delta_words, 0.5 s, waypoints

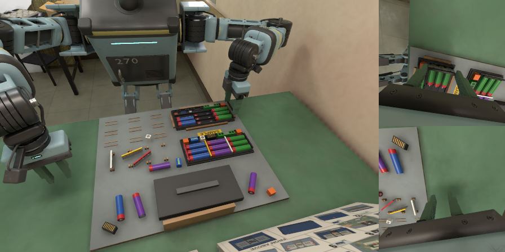R -312 449 267, 0 100 0, -90 0 -43, 28. L 175 484 604, 0 100 0, 25 0 -97, 67. Base. Camera 546, 2 71 71, 100 -3 0

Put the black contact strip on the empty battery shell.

R right 0 L down 20 away 1 close 3 B500500500
